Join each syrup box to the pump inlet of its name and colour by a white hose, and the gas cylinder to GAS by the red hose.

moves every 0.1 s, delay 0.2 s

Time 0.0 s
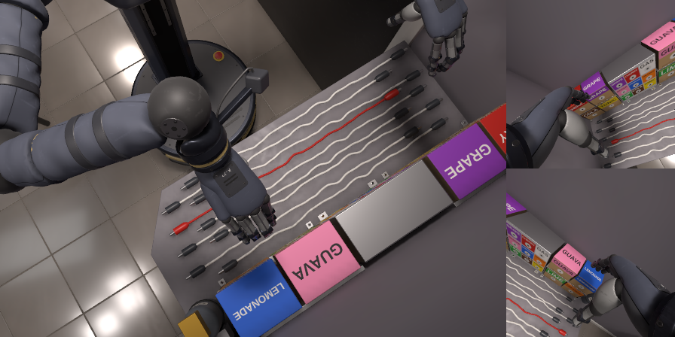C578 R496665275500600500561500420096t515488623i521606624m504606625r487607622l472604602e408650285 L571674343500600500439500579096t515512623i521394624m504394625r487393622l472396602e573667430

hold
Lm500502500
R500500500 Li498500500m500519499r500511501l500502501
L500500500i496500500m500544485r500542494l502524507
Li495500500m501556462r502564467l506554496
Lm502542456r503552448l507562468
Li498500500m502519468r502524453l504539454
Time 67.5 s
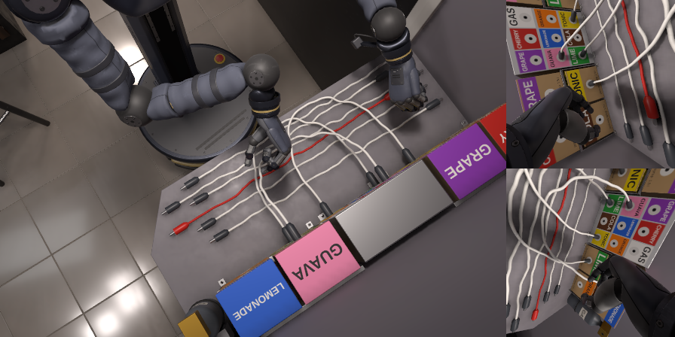C578 R499736299449557436586532460014t515526624i515567625m506544574r490540566l479539560e430729334 L602750347576564493519487597015t515474624i515432626m507457574r490459566l478461559e543720447

R481503475496515491500 L509500506496484500500
R481503476496515491500 L510500506496484500500
R481502476496515491500 L510500505496484501500
R481502476496515491500 L510500505496484501500
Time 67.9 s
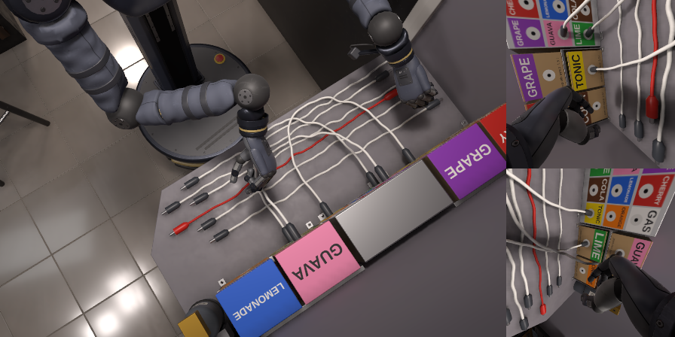C578 R491738288443561445578518440014t515526624i515567625m506544574r490540566l479539560e425731333 L607750351575566508495494600015t515474624i515432626m507457574r490459566l478461559e537725441

R480504475496515491500 L511500505496484501500
R481507475496515491500 L511501505496484501500
R483515475496514492500e491500497 L511504504496484501500
R488529478497511493500 L512508504496484501500
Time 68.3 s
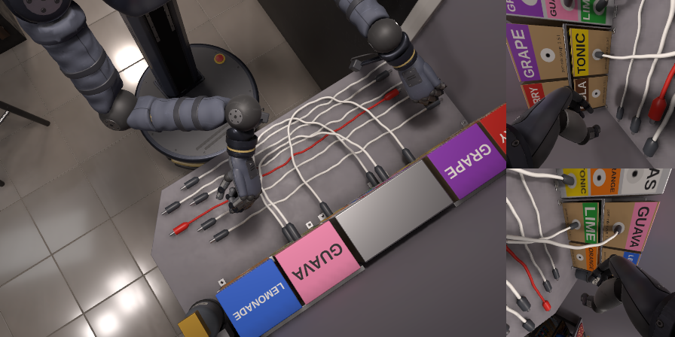C578 R482740278441567455563504423014t515526624i515567625m506544574r490540566l479539560e421731332 L611750354570568522471500596015t515474624i515432626m507457574r490459566l478461559e532728433

R494540482498507495500 L512514502497486500500
R500543489 L510524498498490500500
R503539494e497499495 L508529495499494500500
R503531496e497497490 L506526495
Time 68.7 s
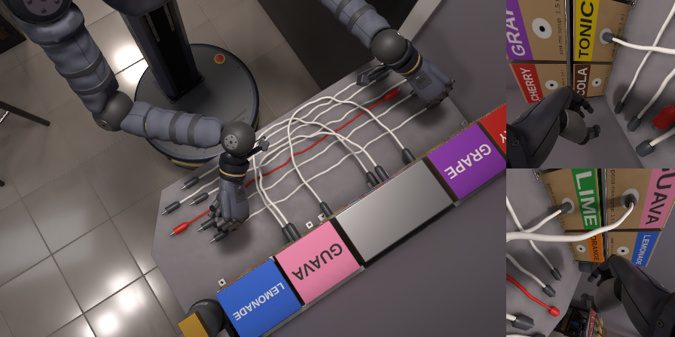C578 R478753269441571461551496414014t515526624i515567625m506544574r490540566l479539560e419732333 L616756355563570533450504587015t515474624i515432626m507457574r490459566l478461559e529729425

R502521497e499498494 L503519496
R501511499 L501508497
R500502500
hold
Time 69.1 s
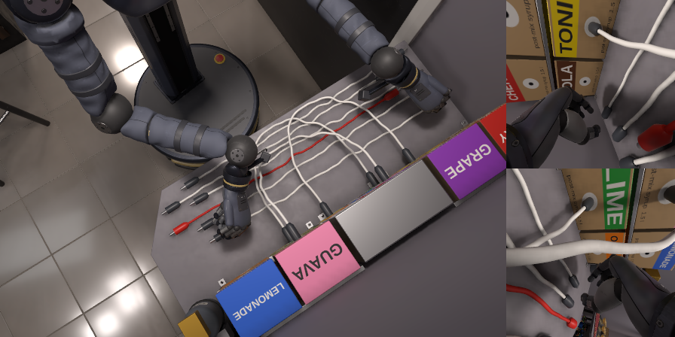C578 R479765267441570461551496414014t515526624i515567625m506544574r490540566l479539560e418731330 L618766353562570535447504585015t515474624i515432626m507457574r490459566l478461559e528729421

L499500501
R500501499 L500502500
R501504498 L501505498
R503508496 L501508496499500500500
